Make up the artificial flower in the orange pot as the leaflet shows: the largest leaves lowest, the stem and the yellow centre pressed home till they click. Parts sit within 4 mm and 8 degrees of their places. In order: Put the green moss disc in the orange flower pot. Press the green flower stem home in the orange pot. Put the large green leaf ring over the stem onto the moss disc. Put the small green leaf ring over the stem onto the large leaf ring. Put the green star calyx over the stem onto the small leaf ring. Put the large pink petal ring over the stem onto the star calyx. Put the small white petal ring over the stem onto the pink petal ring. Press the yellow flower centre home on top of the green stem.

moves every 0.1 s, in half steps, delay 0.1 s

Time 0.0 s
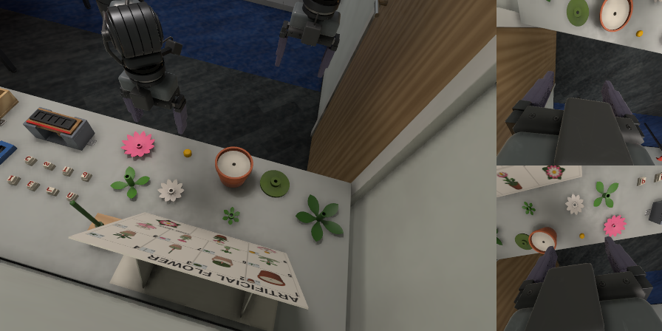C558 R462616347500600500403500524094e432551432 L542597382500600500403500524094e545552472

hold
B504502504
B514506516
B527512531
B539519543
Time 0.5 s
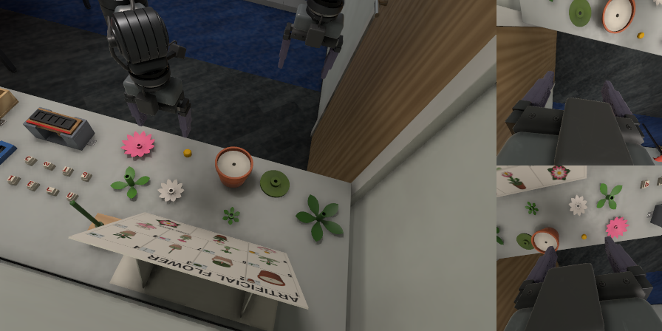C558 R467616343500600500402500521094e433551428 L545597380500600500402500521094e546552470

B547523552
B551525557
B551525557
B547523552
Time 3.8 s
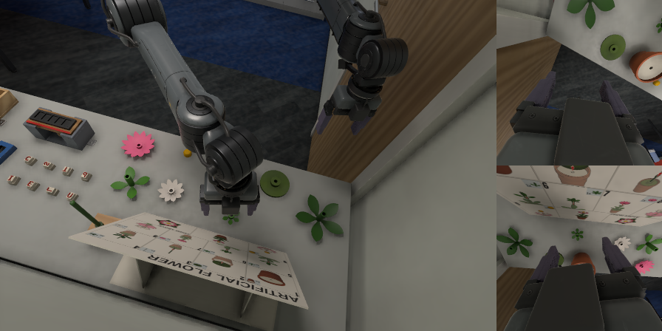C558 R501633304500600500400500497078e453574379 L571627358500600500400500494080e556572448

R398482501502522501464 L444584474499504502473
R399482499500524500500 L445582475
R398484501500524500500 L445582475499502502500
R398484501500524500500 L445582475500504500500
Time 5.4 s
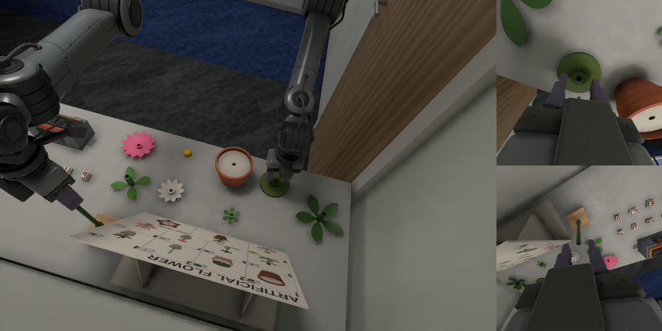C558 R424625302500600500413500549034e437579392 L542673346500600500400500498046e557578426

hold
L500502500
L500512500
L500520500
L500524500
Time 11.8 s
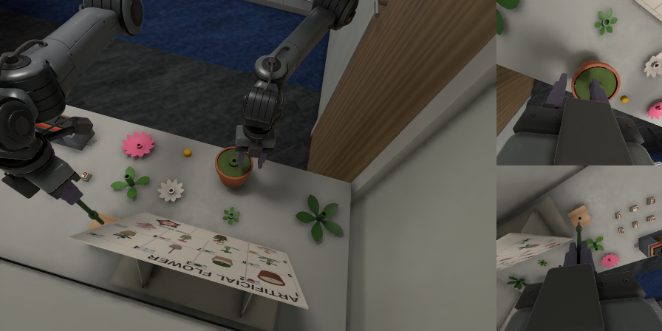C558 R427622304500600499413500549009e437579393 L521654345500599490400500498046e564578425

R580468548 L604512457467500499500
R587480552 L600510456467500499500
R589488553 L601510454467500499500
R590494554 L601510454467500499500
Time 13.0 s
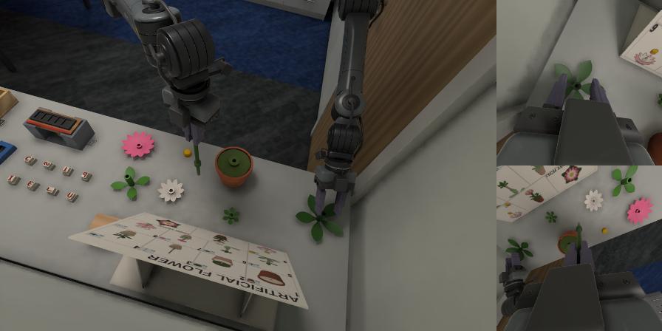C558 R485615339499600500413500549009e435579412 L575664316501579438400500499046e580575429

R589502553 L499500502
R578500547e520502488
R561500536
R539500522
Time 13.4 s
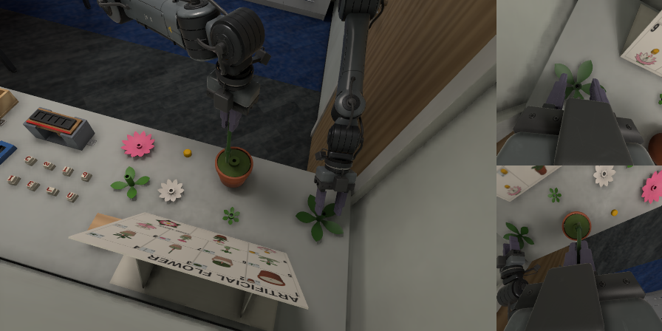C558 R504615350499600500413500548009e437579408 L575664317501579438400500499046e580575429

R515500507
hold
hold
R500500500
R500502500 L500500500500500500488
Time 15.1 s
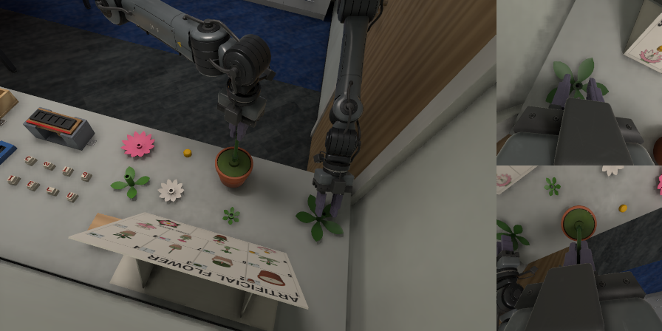C558 R507628352500600500413500549009e436579407 L575669317501579438400500499034e580576427

R500516500 L499532502
R500510500 L500518500
L502508501
hold
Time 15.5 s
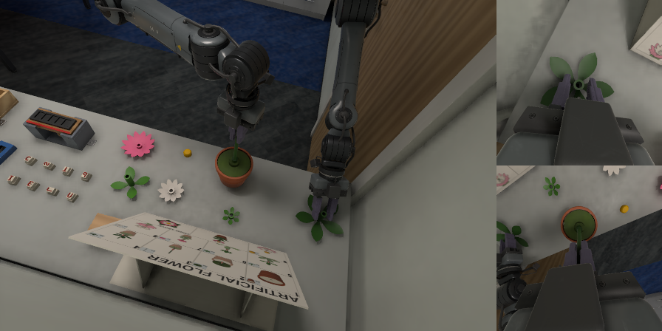C558 R507630351500600500413500549009e436579407 L574675317501579438400500499034e578577423

hold
hold
R500502503
R500498503
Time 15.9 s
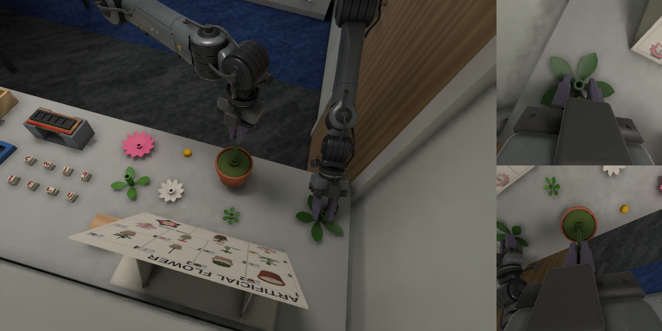C558 R507630352500600500413500548009e436579407 L575675317501579438400500499034e578577423

R502496501
hold
R500496500
hold
R500500500
hold
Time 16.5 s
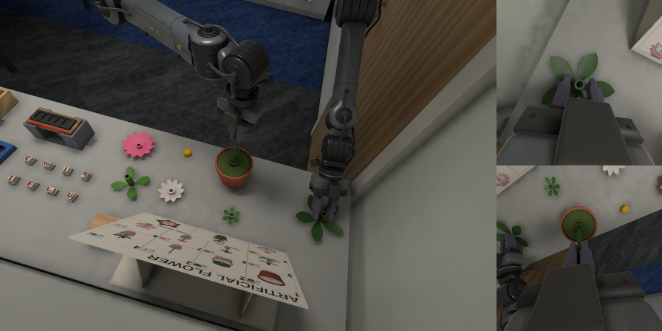C558 R507630352500600500413500549009e436580407 L575675317501579438400500499034e578577423

hold
hold
R500500500500500500525 L500500500500500500466
hold
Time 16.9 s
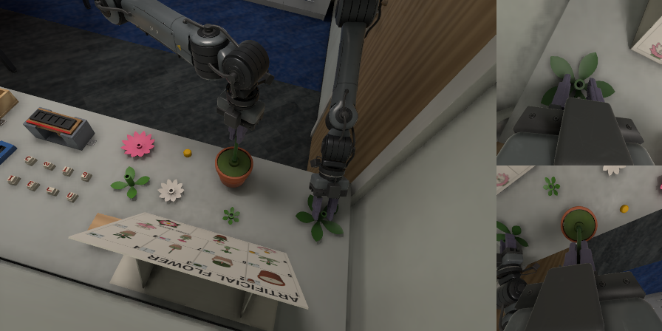C558 R507630352500600500413500549009e436579407 L575675317501579438400500499034e578577423

hold
hold
hold
hold
hold
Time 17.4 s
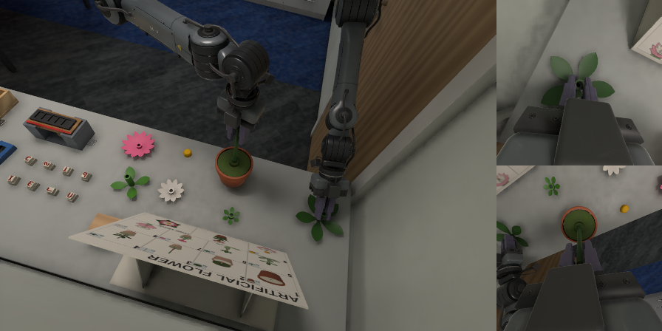C558 R507630352500600500413500549030e436579407 L575675317501579438400500499017e578577423

hold
R500498500
R500478500 L499484507
R499454502 L499462517
R496438502 L500438531500502500500
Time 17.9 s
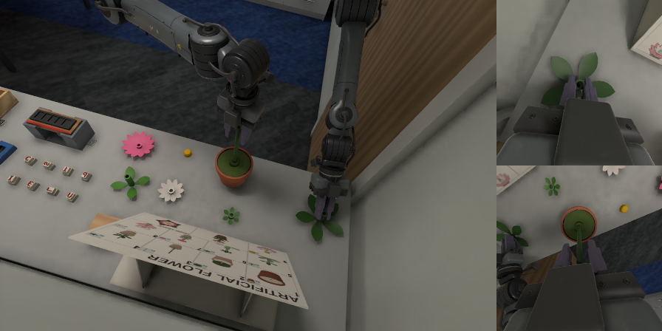C558 R507628351500600500413500549034e436579407 L574674317501579438400500499017e578577424

R489432501 L496416539500506500500
R469448497 L493406543500512500500
R446472496 L488406542500516500500
R423500496 L482406540500518500500
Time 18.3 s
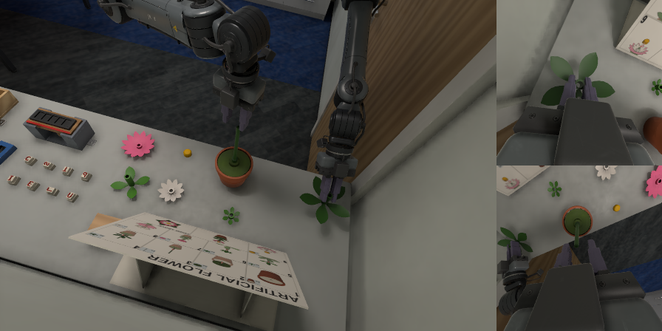C558 R504615351500600500413500549034e436579409 L574656326498579439400500503017e584572439

R409524494 L478406539499518502500
R403538495 L471406538499516502500
R401542493 L462408536500516500500
R401546493 L449414527500518500500
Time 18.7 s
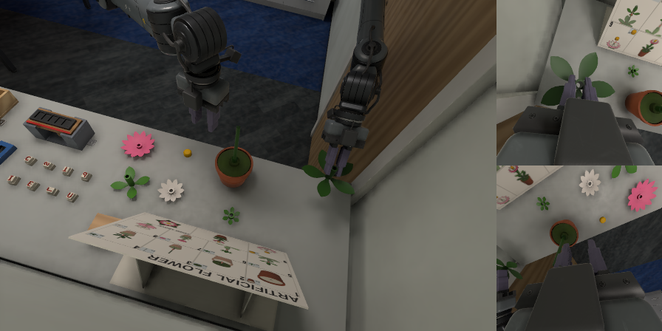C558 R485619351500600500413500549034e428578420 L569635335490579439401500516017e592563452

R404548493 L435422521500518500500
R406550491 L421438520500518500500
R406552491 L408454520500518500500
R408556491 L399466518500516500500
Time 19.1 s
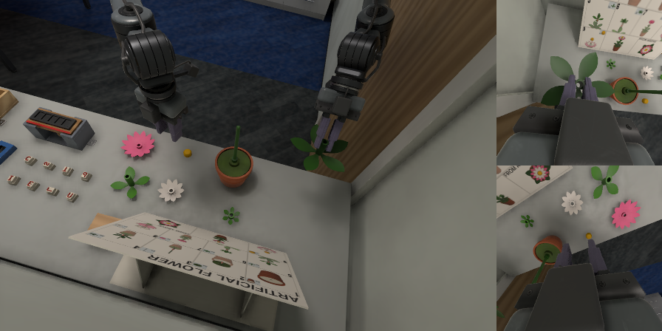C558 R463629349500600500413500548034e427574432 L555618340482579441404501529017e594559456

R412562489 L395474519499516502500
R419568485 L395480519499518502500
R426574480 L397486521500518500500
R437580473 L395492519500514500500
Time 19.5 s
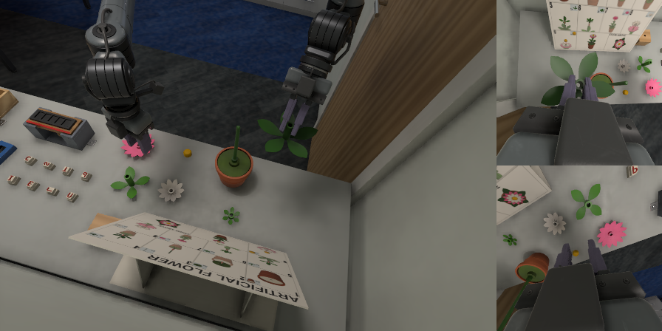C558 R443643347500600500413500549034e434573436 L532612345474579444409500542017e586562457

R448586472e492516454 L397494521500510500500
R464576475e482514456 L415496518
R481558479e484510463 L437500513
R496534489 L465500507
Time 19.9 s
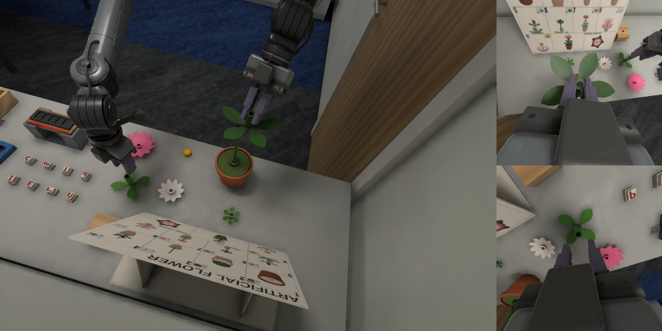C558 R431661342500600500413500548034e434576427 L511610350470579446413500549017e573567456

R501512496
hold
hold
L500506500
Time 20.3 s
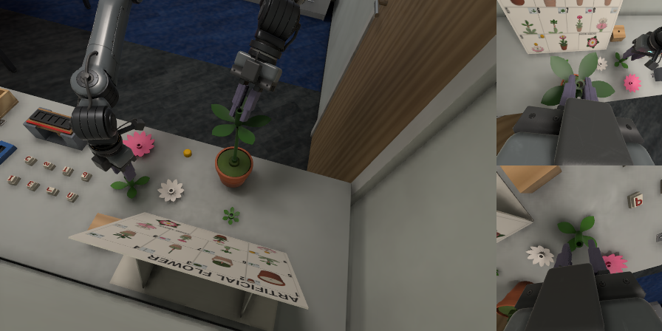C558 R431666340500600500413500549034e433577424 L506610351470579446413500549017e569567456

L502512501
L503514500
L501512498
L500510500
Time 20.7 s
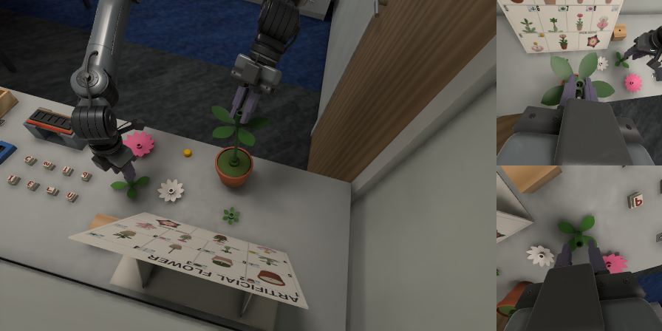C558 R431665340500600500413500549034e433577424 L507612351470579446413500549017e569567456

L500510500
hold
L500502500
hold
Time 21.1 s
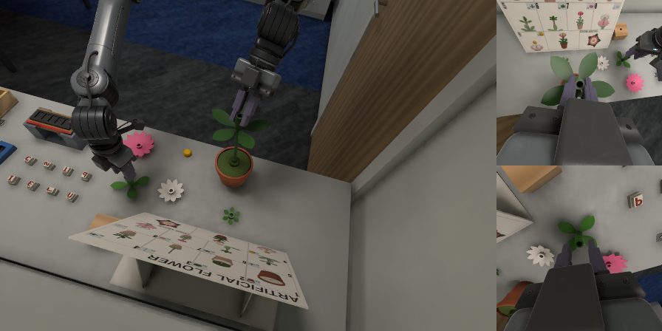C558 R431665340500600500413500549034e433577424 L507614350470579446413500549017e570567456

hold
L500516500
L500536500
L500554500
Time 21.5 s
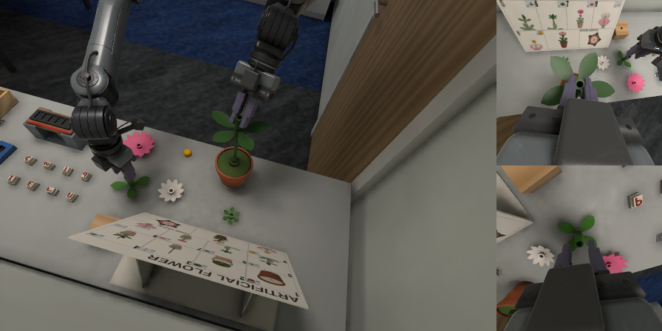C558 R431665340500600500413500549034e433577424 L507617351470579446413500549017e570567456

L500568500
L500574500
R500502500 L500576500
R500518500 L500574500
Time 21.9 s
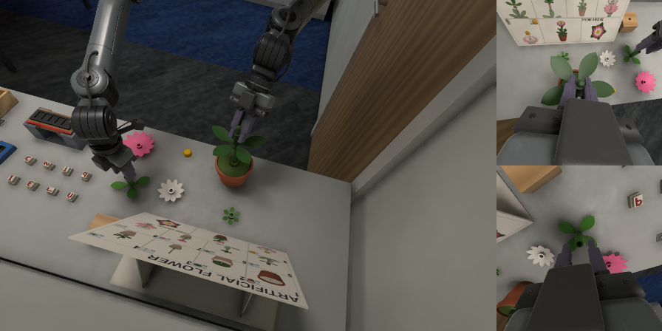C558 R431666340500600500413500549034e433577424 L507632350470579446413500548017e571568454

R498536499 L500570500
R498542499 L500558500
R500540500 L500542500
R502524501 L502522501
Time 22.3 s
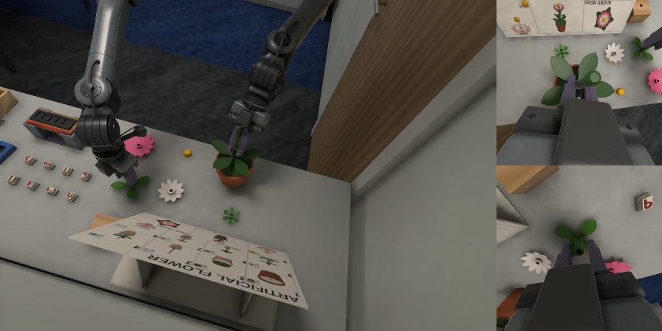C558 R430673340500600500413500549034e432578421 L506647350470579446413500548017e570570450

hold
R500500500
hold
R500500500500500500466 L500502500501500498515
L500502500501500498509
hold
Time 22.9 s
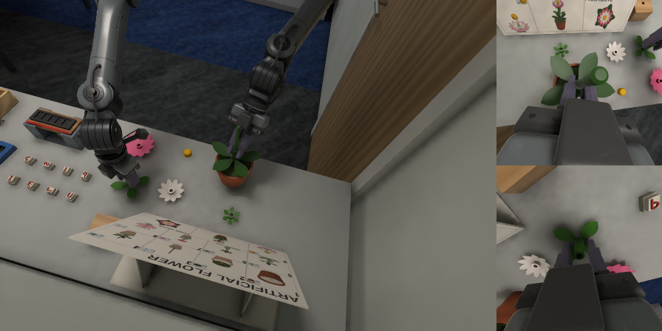C558 R431675340500600500413500549034e432578420 L506648350470579446413500549017e569571450

hold
hold
L500498500
R500496500 L502496504
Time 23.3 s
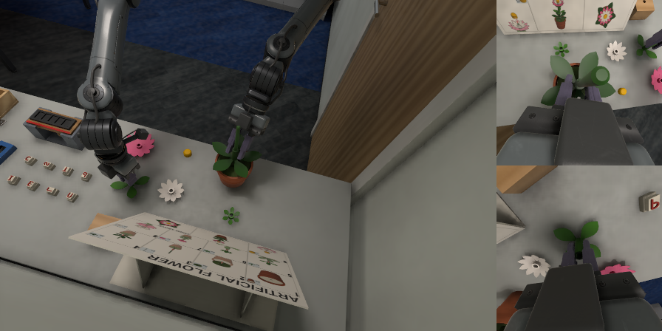C558 R431675340500600500413500549016e432578420 L507648350470579446413500549026e569571449

R503476500 L509490518
R509452502 L517482530500502500500
R525426505500502500500 L526478535507506495500
R540410508501506498500 L531478526511512491500
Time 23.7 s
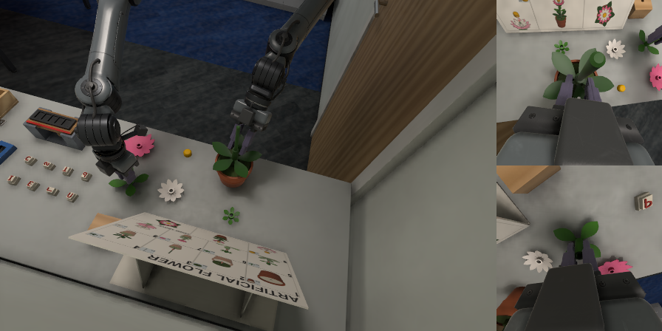C558 R431669340500600499413500549016e432577423 L508646354470579446413500549026e572569453

R549404507501508498500 L536486501513514487500
R553404508502508501500 L539494475516516484500
R555406509502510501500 L539502457520518483500
R558408509500510500500 L538508451520520483500
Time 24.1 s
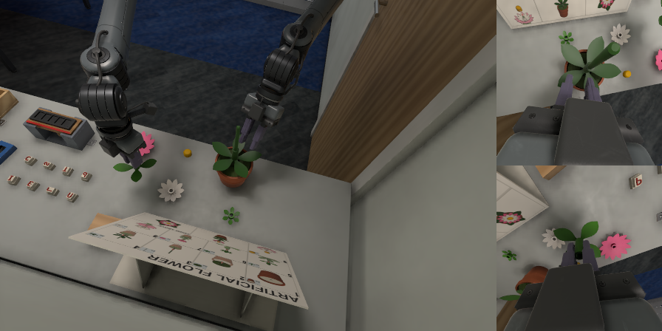C558 R441649342500600500415500553016e434575430 L516643355473586457419503558026e578569451

R563412508500510500500 L539514450518520481500
R569416511501508498500 L538516451521520481500
R576424512501508498500e484506479 L538518451521520481500
R585432514503510500500e486508467 L538520451521522481500
